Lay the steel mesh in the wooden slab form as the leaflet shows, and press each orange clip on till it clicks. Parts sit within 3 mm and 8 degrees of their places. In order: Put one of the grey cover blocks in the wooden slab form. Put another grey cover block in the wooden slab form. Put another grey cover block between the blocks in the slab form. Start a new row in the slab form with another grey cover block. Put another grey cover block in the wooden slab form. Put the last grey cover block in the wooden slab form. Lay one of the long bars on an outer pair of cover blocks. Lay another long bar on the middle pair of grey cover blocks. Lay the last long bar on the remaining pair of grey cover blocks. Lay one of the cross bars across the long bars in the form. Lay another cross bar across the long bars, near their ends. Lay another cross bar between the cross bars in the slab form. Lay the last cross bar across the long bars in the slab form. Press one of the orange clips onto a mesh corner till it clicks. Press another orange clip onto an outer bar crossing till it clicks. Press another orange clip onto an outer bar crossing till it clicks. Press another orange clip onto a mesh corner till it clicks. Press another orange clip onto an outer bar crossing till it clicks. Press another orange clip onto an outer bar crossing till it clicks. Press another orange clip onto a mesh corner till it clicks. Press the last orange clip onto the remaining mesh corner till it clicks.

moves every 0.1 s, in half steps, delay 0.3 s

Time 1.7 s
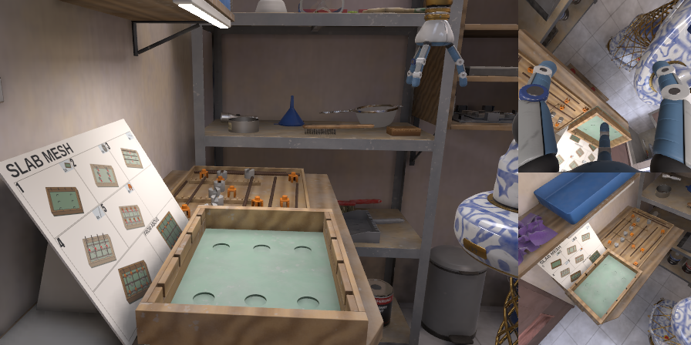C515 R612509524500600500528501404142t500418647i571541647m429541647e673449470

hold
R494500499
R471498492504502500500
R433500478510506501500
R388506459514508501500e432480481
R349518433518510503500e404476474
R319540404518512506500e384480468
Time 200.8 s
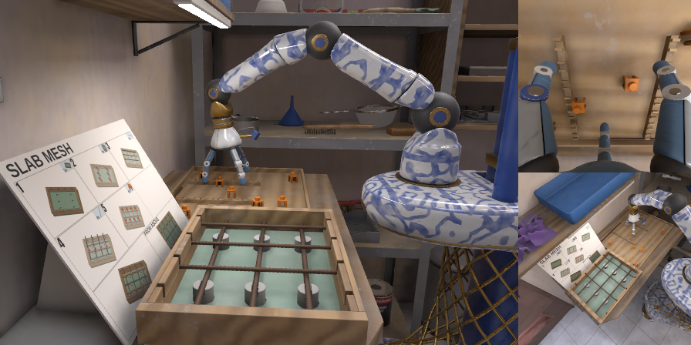C515 R481582548514599500447508416142t500418647i571541647m429541646e541485522

R503488512
R502482511
hold
hold
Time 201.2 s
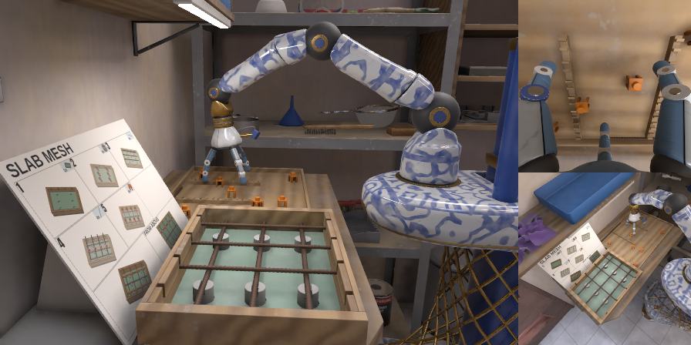C515 R481581550514599500447508416142t500418647i571541647m429541646e541485523

hold
R482502504501500502500
R462506511500500504500
R448512515500500507500
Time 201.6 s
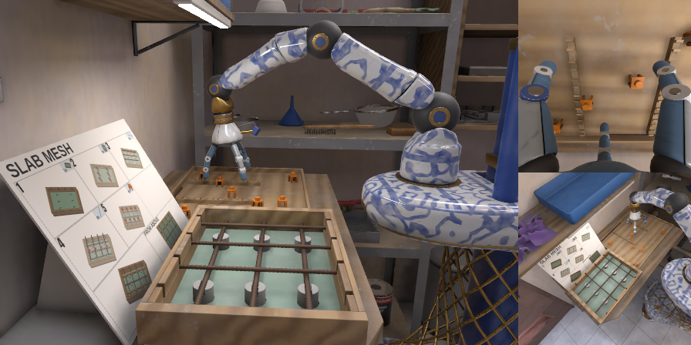C515 R481579551514599500447508416142t500418647i571541647m429541646e541484523

R445512517500500512500
R444514516500500512500
R448516515502500511500
R461528510
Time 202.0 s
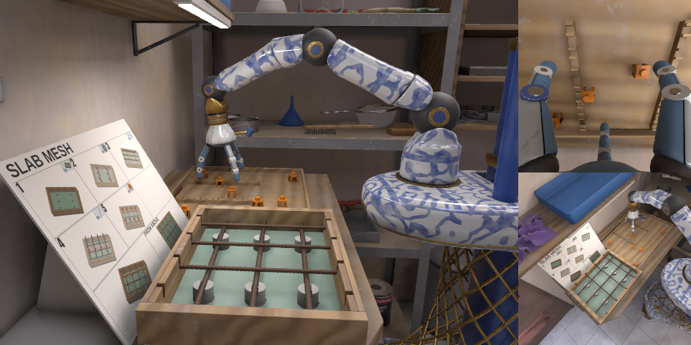C515 R473580554511599501447506416142t500418647i571541647m429541646e537492526

R479534504
R489534502
R496526500
R500514500
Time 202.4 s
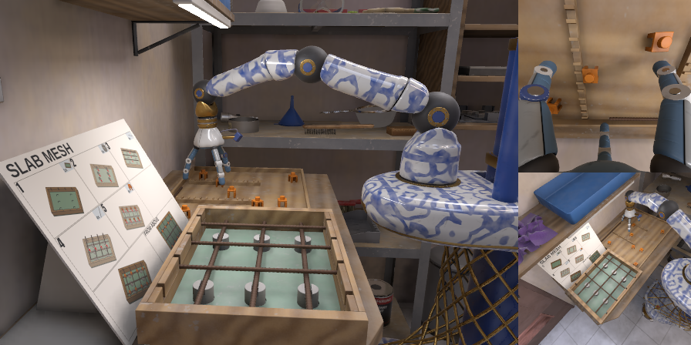C515 R464585556506600501447504416142t500418647i571541647m429541646e534503528

hold
hold
hold
R497500499
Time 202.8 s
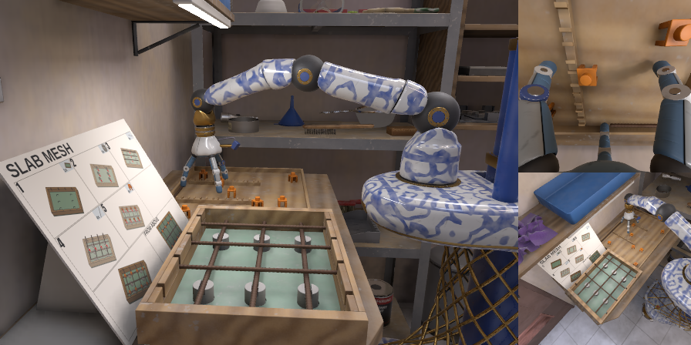C515 R463590556505600501447504416142t500418647i571541647m429541646e533505528

R496498498
R497500495
R498500492
R499500491
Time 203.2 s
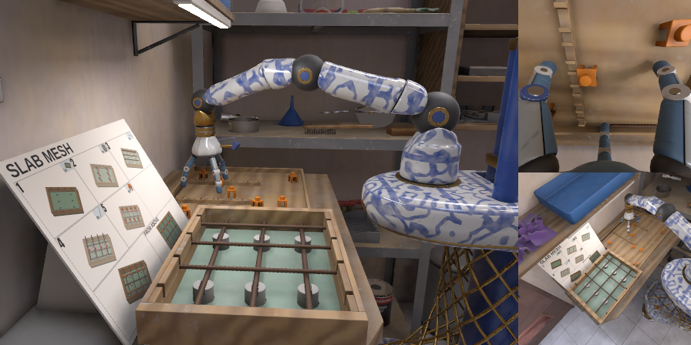C515 R462589556505600501447504416142t500418647i571541647m429541647e533505528

R500498493m499501500
R500498493
Rm500502500
hold
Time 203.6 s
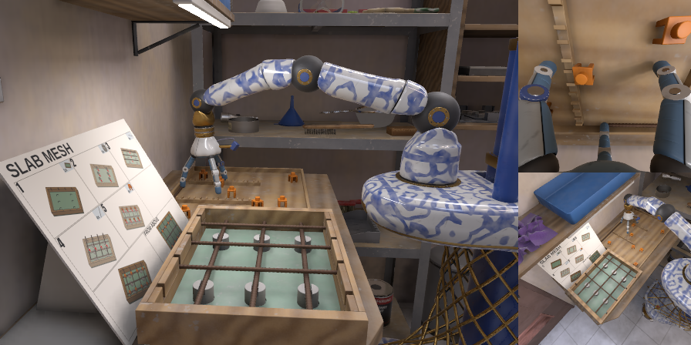C515 R462589555505600502446504416142t500418647i571541647m429540647e533505528

R499498498m500504499
R499494498
R501492497m501505499
R501492497m500505499
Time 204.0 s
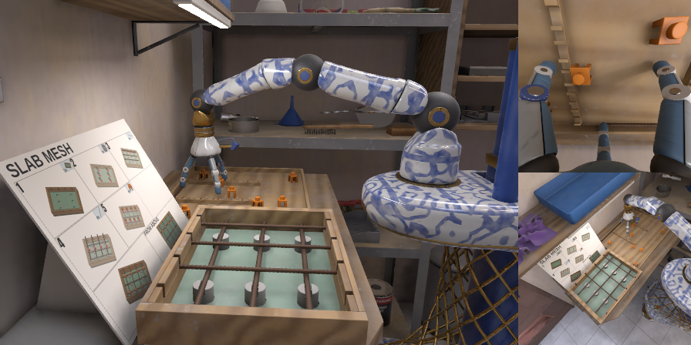C515 R462589554505600502446504416142t500418647i571541647m429539647e533505527

R499492498
R500492500
R500492500
R500494500
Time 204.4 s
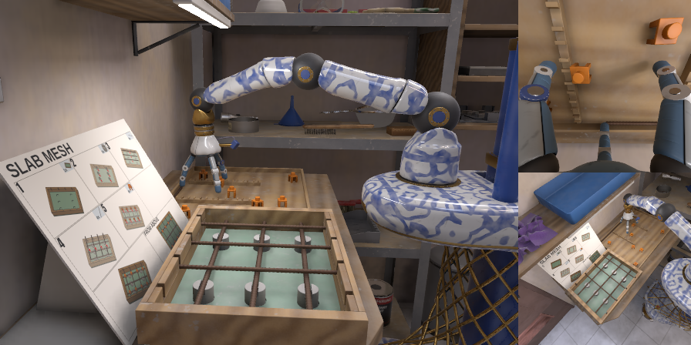C515 R462588554505600501446504416142t500418647i571541647m430542647e533504527

Rm498501499
Rm498500499
Rm497500499
R501500502
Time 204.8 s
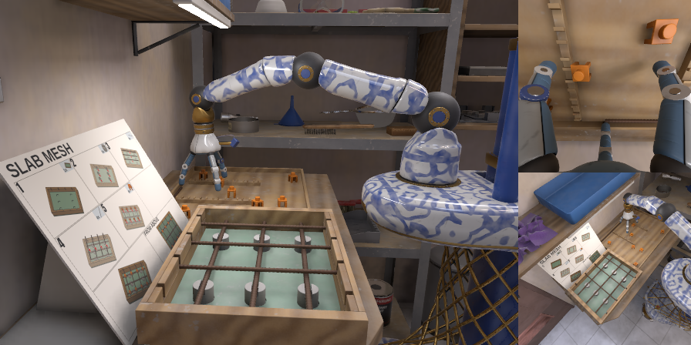C515 R462587553505600501447504416142t500418647i571541647m430543647e533503527

R504500507m497499499
R506500513
R504504514
R502508511m501499501
R500510507
R499510503
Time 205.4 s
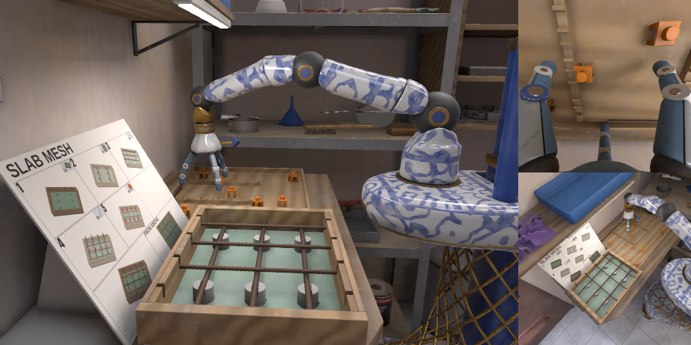C515 R463587555505600501447504416142t500418647i571541647m427542646e534503528

R499510498
R500506496
R500502493
R499500491
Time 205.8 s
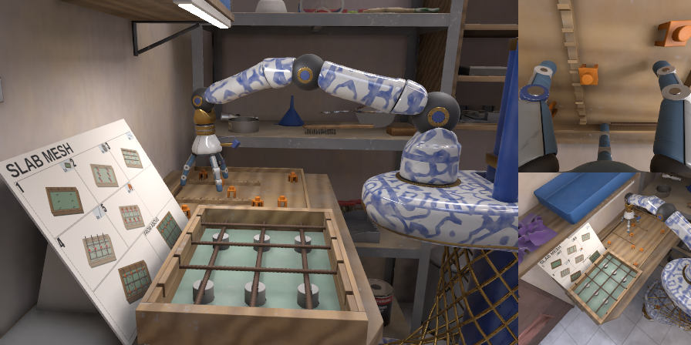C515 R463589556505600501447504416142t500418647i571541647m428541647e533505529

R499500487
R501500486
R501498486
R499498487m502503500
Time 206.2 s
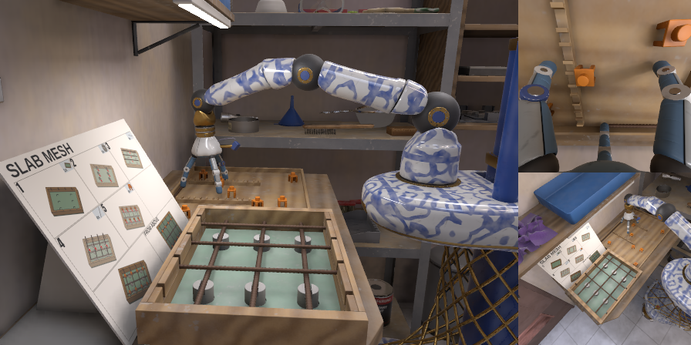C515 R463589555505600502447504416142t500418647i571541647m429541647e533504527

R498500489
hold
Rm503505499
Rm503506499
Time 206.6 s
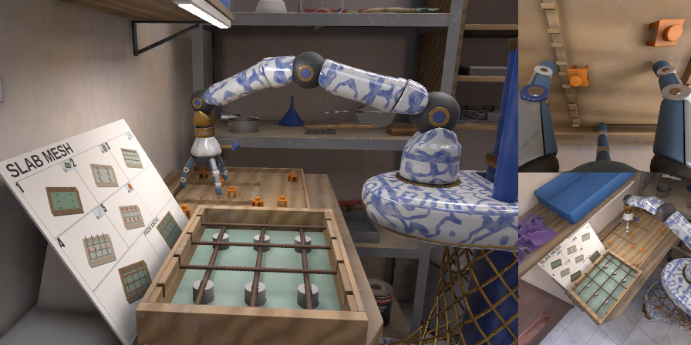C515 R463589553505600502446504416142t500418647i571541647m427537647e533503526

Rm503507499
R501500497
R501498497m503508500
R501496497
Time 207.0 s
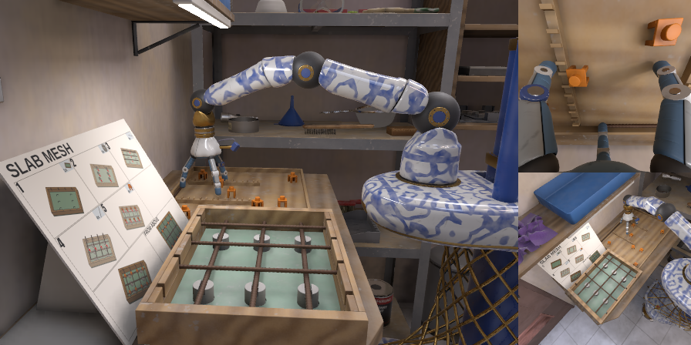C515 R462589552505600502446504416142t500418647i571541647m428538646e533503526

R501494497m503507500
R500492496
R500492496
R499492498
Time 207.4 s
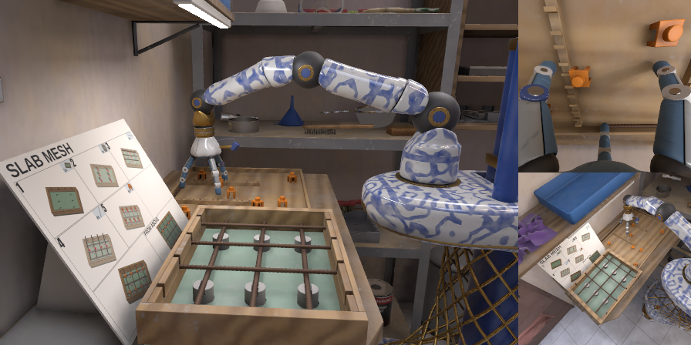C515 R463589552505600502446504416142t500418647i571541647m429542647e533503526

R499492498m501503500
R501492497
R501492497m501502500
hold
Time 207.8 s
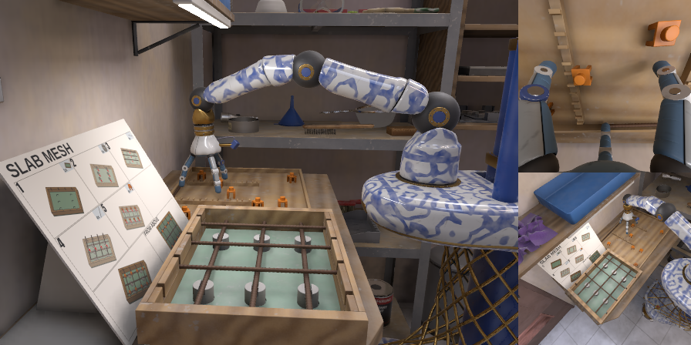C515 R462587552505600502446504416142t500418647i571541647m430543647e533502526

hold
Rm501502499
Rm501501499
Rm500501499
R499496498
R499492498
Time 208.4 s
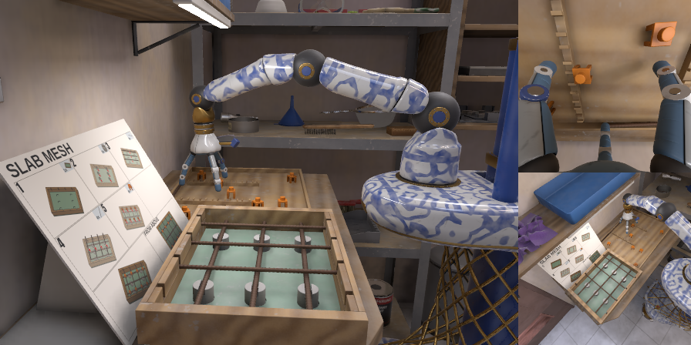C515 R463587552505600502446504416142t500418647i571541647m430542647e534502526

R501490497
R502488499m499499501
R500486500
R500486500
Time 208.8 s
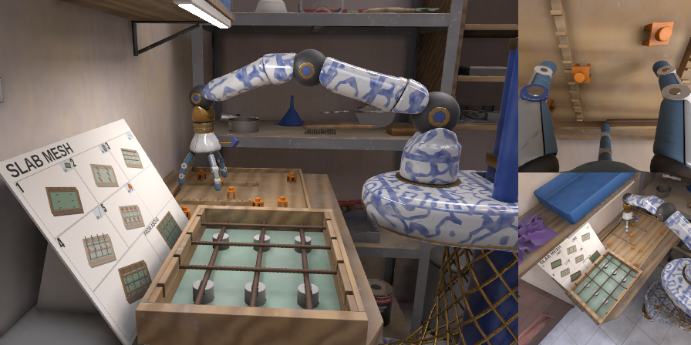C515 R462585551505600501446504416142t500418647i571541647m430543646e534501526

R504486500m500499500
R510486496m500499500
R514488496
R518488496e510472489
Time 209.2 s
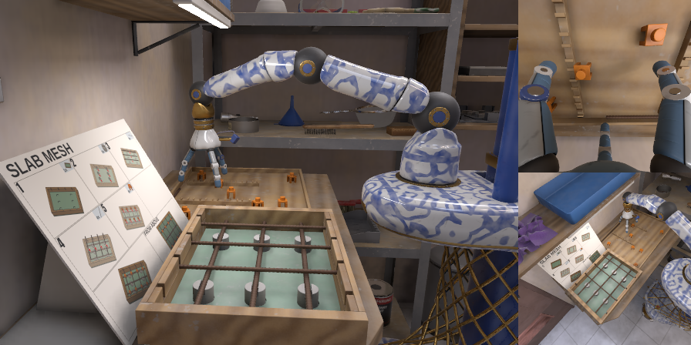C515 R463583551505600501447504416142t500418647i571541647m429542647e534499525

R524492497e512468488
R526494496e513468490
R528498497
R530500496
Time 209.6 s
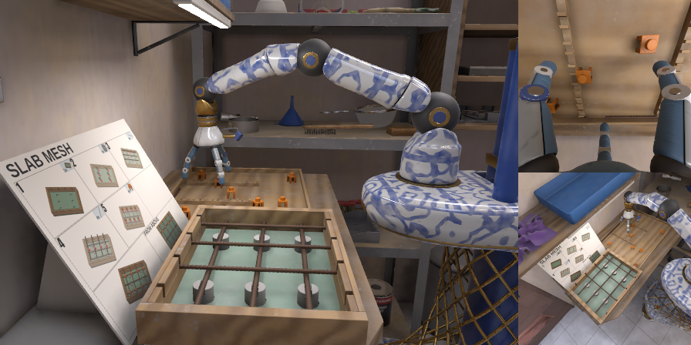C515 R466581550505600501446504416142t500418647i571541647m429541647e537493524

R531500493
R529498494
R529498494
R529500494
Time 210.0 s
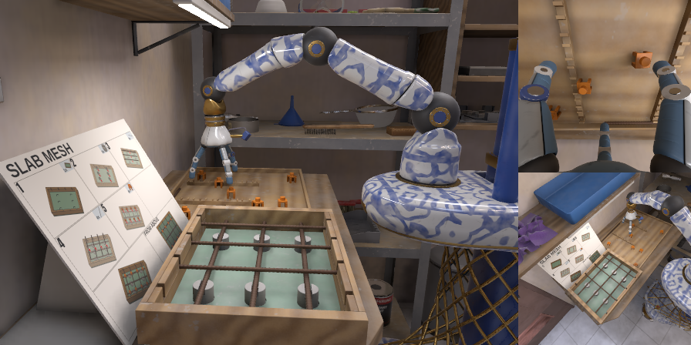C515 R473580549505600501446504416142t500418647i571541647m429541647e540487522

R525502494
R522504494
R516506495
R511510495
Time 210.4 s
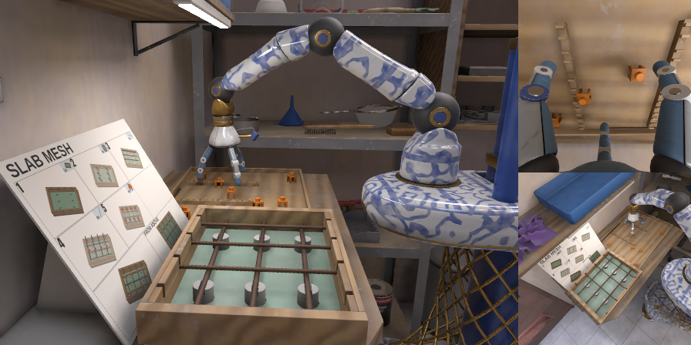C515 R479581548504600501446504416142t500418647i571541647m429541647e543481521

R504512500
R502512499
R500510500
R500506500
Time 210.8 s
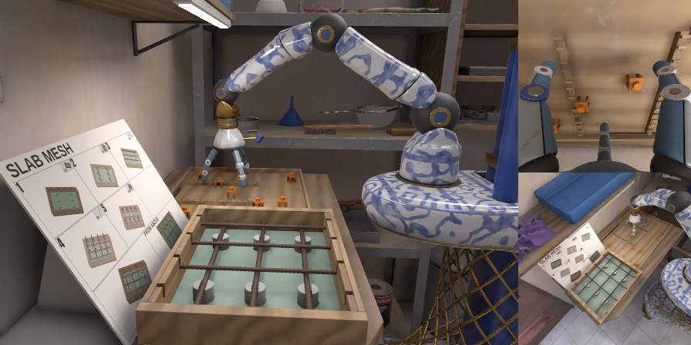C515 R481583547505600501447504416142t500418647i571541647m429541647e544480521

R501504506
R504500510
R505496511
R506492513
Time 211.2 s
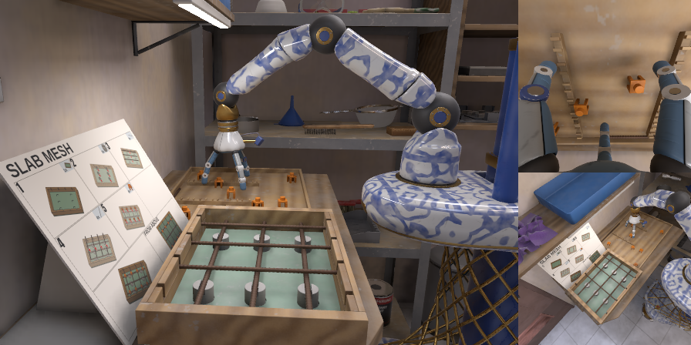C515 R481584548505600501447504416142t500418647i571541647m429541647e543481521

R504488514
R503484512
R501486506
hold
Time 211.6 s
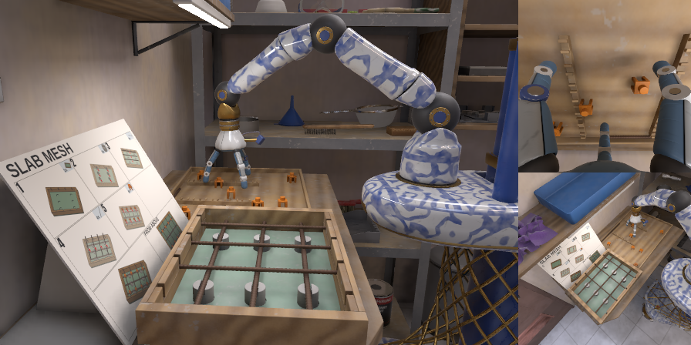C515 R482583550505600501447504416142t500418647i571541647m429541647e544480522

hold
R500500500
R497500502500498500500
R480498513497486499500
R460498522493472500500
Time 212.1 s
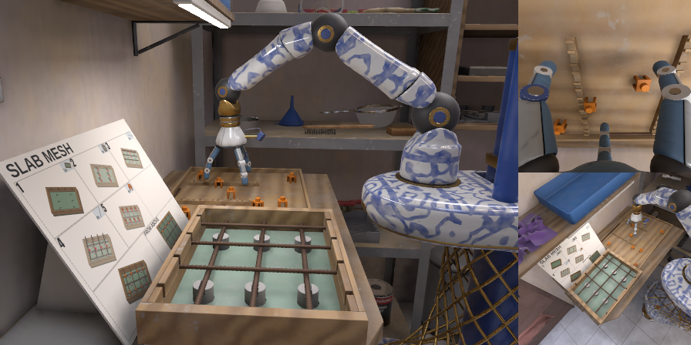C515 R482581551505600501446504416142t500418647i571541647m429541647e544480523

R447498532491458501500
R442498536489452502500
R440500537489460502500
R442506536492472502500
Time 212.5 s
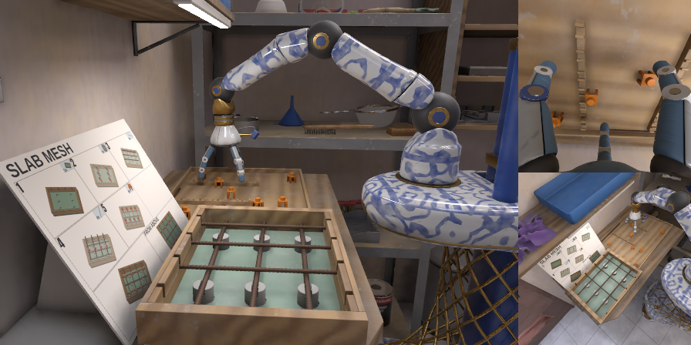C515 R473581556506600498467500406142t500418647i571541647m429541647e541487528

R455522525
R470540512499496503500
R482544504
R492534502
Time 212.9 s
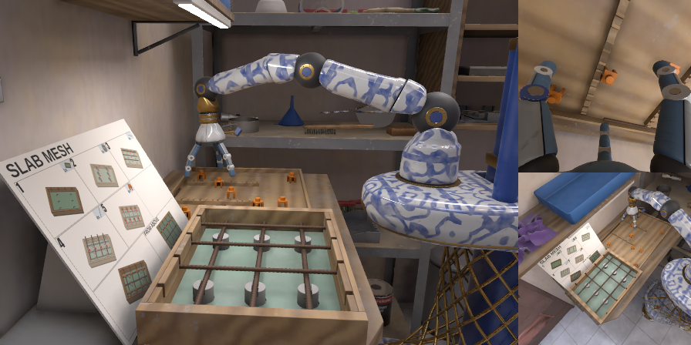C515 R463582561506600494484496401142t500418647i571541647m429541647e534509535

R498518501
R500506500
hold
hold
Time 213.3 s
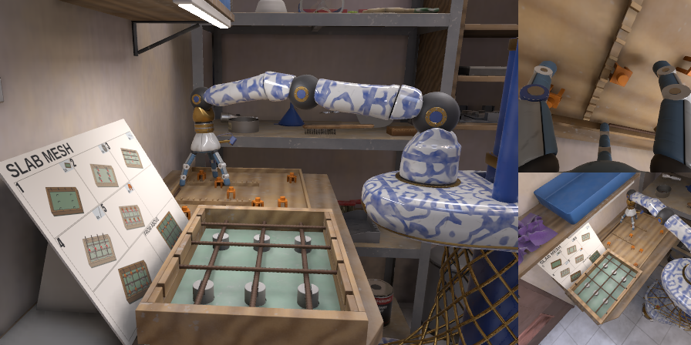C515 R461589562506600494484495401142t500418647i571541647m429541647e533518536

R498500497
R497500495
R498500492
R499500491
R498500489
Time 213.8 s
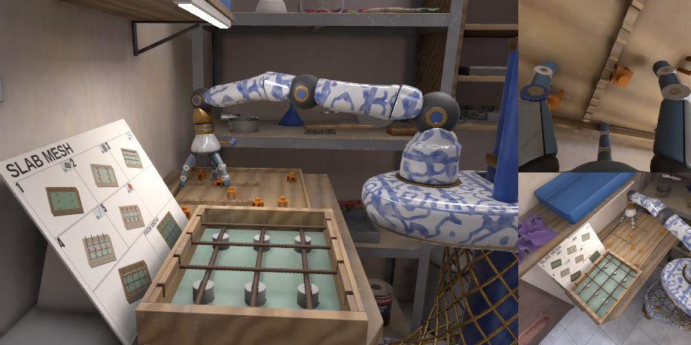C515 R461589562505600495484496401142t500418647i571541647m429541647e533518536

R498500489
R499500491
R499500491
R500498493m499504499
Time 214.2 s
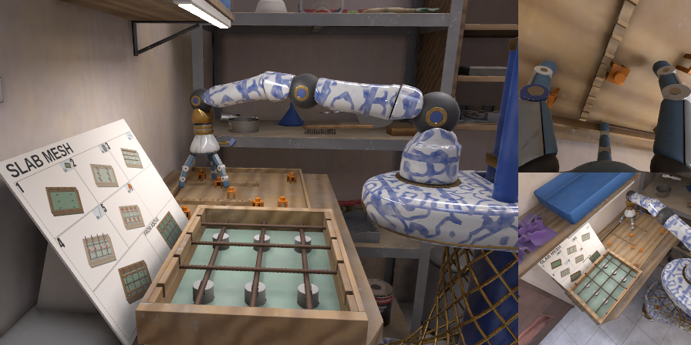C515 R460589560505600495484496401142t500418647i571541647m430539647e533517535

Rm499506498
R500496496
R499494498m499507498
R501492497m499507498
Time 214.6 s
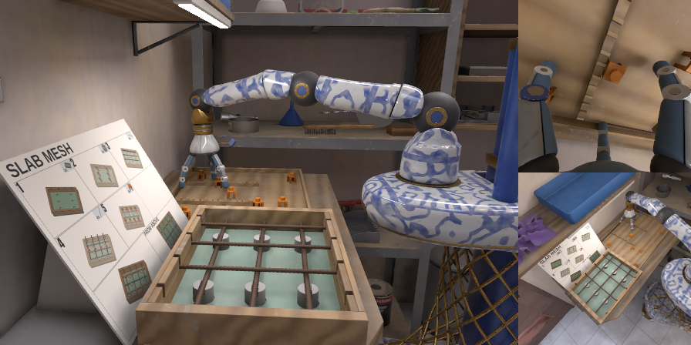C515 R460589559505600495483496402142t500418647i571541647m429537648e533515534

R501490497m498508498
R501488497m499508498
R501488497m499509498
R501486497m499509498
